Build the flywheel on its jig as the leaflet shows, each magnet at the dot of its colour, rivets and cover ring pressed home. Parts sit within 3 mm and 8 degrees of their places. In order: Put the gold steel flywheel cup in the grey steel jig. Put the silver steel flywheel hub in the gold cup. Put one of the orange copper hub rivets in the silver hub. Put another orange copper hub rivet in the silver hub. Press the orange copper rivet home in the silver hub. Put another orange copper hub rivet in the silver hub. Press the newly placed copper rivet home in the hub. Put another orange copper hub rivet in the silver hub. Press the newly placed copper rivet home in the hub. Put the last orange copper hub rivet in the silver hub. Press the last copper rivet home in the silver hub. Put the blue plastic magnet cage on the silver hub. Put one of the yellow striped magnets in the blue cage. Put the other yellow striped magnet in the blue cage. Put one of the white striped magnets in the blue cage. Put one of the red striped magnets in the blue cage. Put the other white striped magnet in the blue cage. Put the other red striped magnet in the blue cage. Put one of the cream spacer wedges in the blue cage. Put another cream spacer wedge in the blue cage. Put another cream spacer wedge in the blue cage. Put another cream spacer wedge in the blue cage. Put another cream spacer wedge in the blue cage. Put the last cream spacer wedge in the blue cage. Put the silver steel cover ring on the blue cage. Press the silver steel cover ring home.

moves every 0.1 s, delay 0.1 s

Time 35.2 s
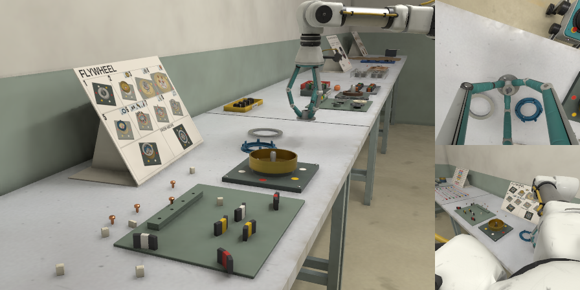C515 R567563589501600501437501422020t500487698i515509699m484509699e659494575

R483499462499523501500e486494502
R484498462500523501500
R484497461500522501500
R483498462500522500500
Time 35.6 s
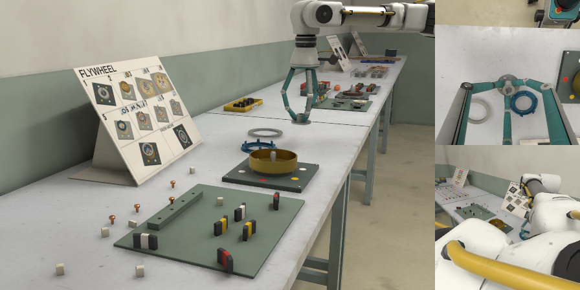C515 R562563578501600500421500439020t500487698i515509699m484509699e654492576

R483499462499523500500e480492501
R483498462499523500500
R483497461499523500500
R484498461500522500500
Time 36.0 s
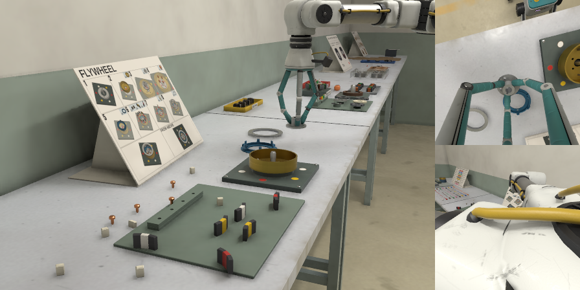C515 R556563564500600500406500465020t500487698i515509699m484509699e647489576

R483498462500522500500e477491499
R484498463500522501500t500523491m536481482
R484497463500523501500
R484498463500523501500e475491497
